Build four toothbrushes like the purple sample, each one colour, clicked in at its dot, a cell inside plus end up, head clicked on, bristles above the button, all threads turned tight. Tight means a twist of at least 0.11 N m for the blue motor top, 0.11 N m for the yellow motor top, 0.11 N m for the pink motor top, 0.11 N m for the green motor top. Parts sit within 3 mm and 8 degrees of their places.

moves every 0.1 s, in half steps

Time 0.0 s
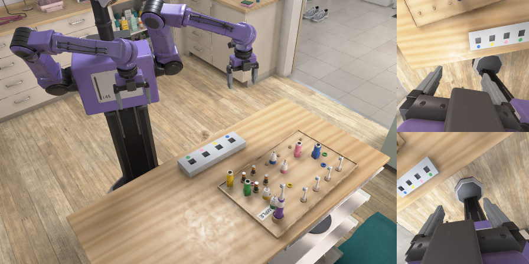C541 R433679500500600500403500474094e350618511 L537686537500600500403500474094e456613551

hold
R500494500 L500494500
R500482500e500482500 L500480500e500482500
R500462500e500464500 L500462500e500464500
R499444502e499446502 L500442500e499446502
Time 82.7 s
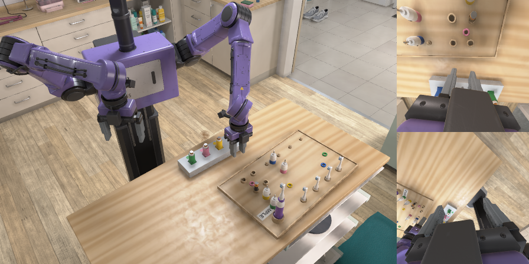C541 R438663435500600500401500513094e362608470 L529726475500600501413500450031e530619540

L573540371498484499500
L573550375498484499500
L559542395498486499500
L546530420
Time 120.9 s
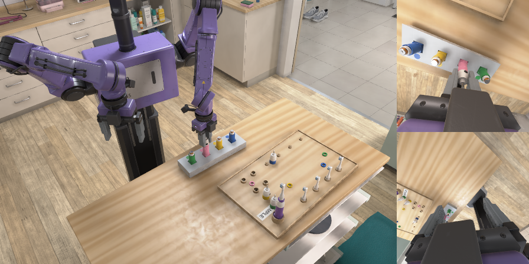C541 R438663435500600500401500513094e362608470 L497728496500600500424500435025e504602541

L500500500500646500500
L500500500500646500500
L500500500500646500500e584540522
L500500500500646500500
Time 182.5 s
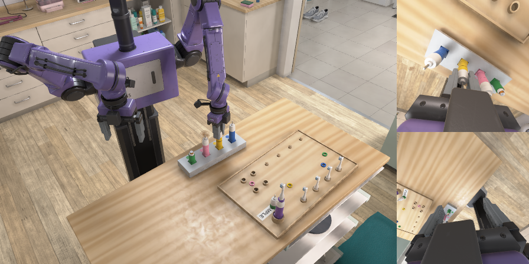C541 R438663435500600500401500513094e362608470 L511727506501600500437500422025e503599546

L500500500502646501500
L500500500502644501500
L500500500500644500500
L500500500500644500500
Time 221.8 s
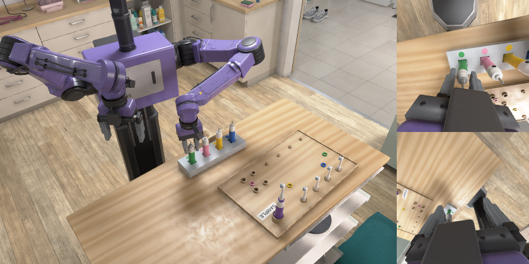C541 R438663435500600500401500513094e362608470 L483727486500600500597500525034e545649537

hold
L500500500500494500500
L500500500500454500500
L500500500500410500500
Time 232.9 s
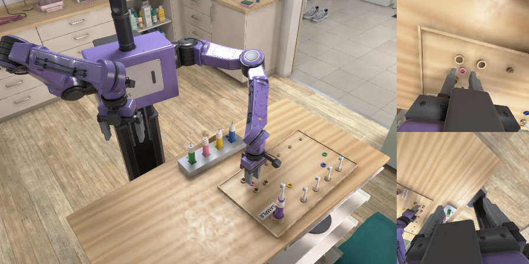C541 R438663435500600500401500513094e362607470 L540744459500600500574500567033e547663538

L502522497
L502532497
L502534497498500499500
hold
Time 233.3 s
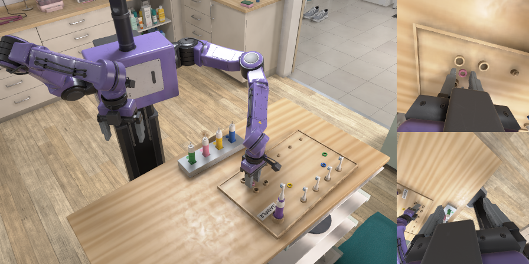C541 R438663435500600500401500513094e362607470 L541748458500600500574500567033e546664537

L500514500
L500504500
L500502500500500500467
L500500500
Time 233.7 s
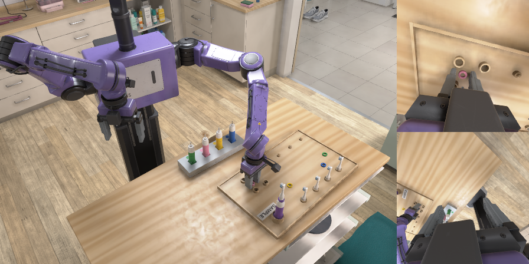C541 R438663435500600500401500513094e362607470 L541750458500600500574500567020e546665537

hold
hold
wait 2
L494482506500498500500
L485464512500494500500
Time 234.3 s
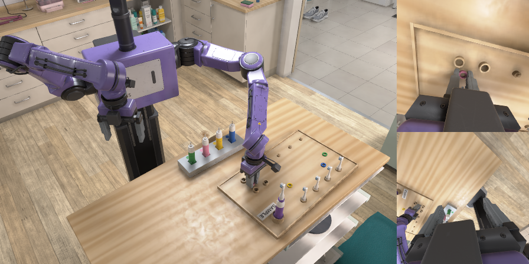C541 R438663435500600500401500513094e362607470 L541749458500600500574500568019e546665537

L464442529500486500500
L446432546500476500500e517456543
L426424561500468500500e520454554
L417422572502464501500e517454557
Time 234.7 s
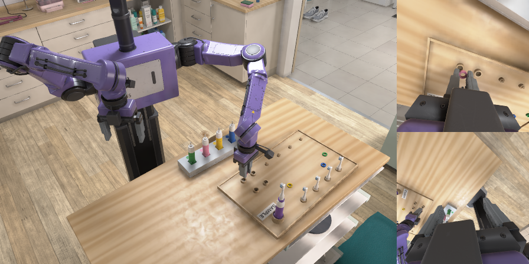C541 R438663435500600500401500513094e362608470 L533739465501600499565500576019e549659543

L410420578502462501500e515452558
L408420578502460501500e509450552
L408420578502460501500e505452547
L407418580503460502500
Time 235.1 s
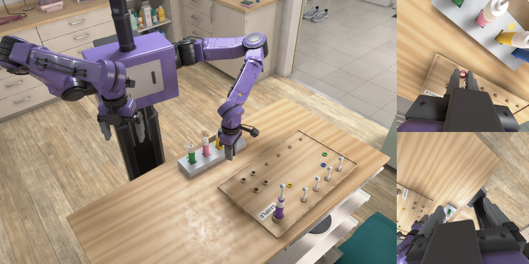C541 R438663435500600500401500513094e362608470 L519726476501600498548501588019e551652551

L407418580503460502500
L407422580503460502500
L408432578502462501500
L413448574502464501500e492460523
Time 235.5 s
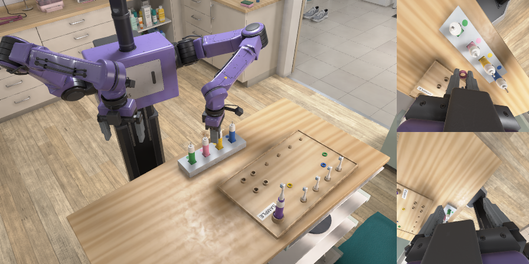C541 R438663435500600500401500513094e362608470 L506715488500600499530501596019e550644558

L428470562502470501500e493472514
L446492546502476501500e497486505
L468508527
L484518513502492501500
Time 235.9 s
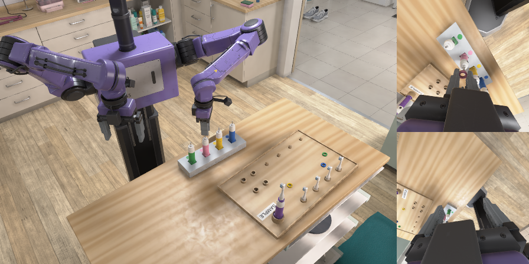C541 R438663435500600500401500513094e362608470 L497713495500600499518501598019e550640559

hold
hold
hold
hold
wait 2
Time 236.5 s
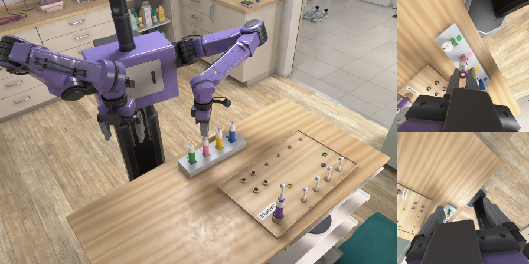C541 R438663435500600500401500513094e362608470 L497714496500600500517500599019e550641559

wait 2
L500502500
L500504500
L500506500
L500510500
L500516500
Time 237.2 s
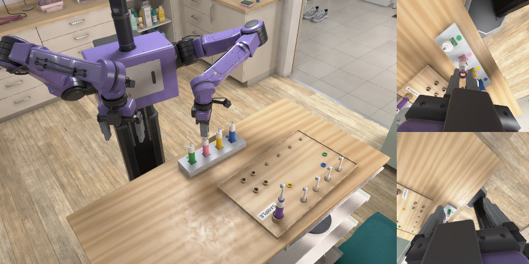C541 R438663435500600500401500513094e362608470 L497715496500600500517500599019e550641559

L500524500
L500528500
L500530500
L502526501
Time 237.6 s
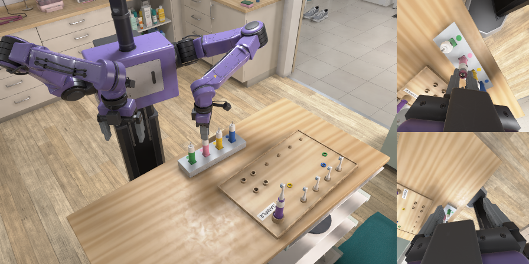C541 R438663435500600500401500513094e362608470 L497719496500600500517500599019e550642557

L500520500
hold
hold
hold
hold
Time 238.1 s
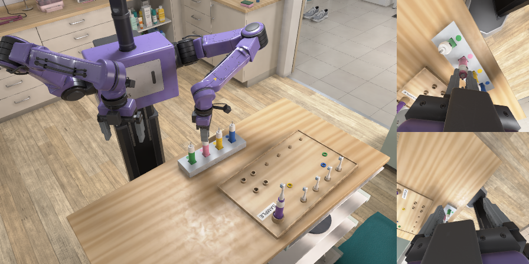C541 R438663435500600500401500513094e362608470 L497721496500600500517500599019e550643557

L500500500500500500511
hold
hold
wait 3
L501482498
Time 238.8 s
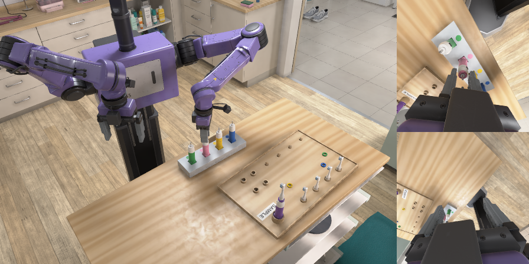C541 R438663435500600500401500513094e362608470 L497721496500600500517500599030e550643557

L507462497
L528440487499500497500e498486521
L553432475499500497504
L584458460499500494500
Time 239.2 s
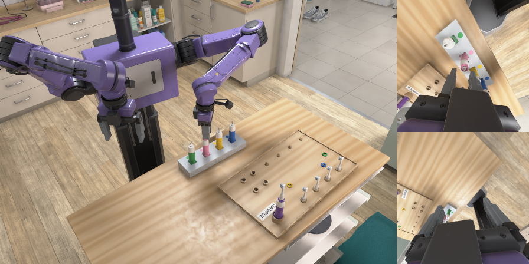C541 R438663435500600500401500513094e362608470 L500715494501600500517500599034e550642559

L609492447500500493500
L625526438500500493500
L632546434499500490500
L635554433e508538481
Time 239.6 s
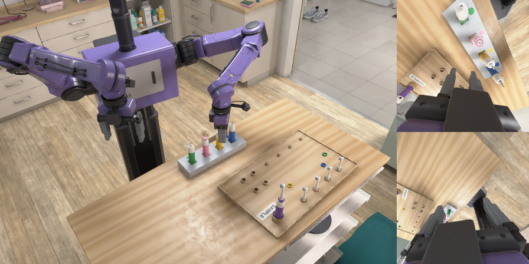C541 R438663435500600500401500513094e362608470 L517715486504600499517500599034e551644560

L637558434498500489500
L637558434497500491500
L636560436498500489500
L637558434497500491500
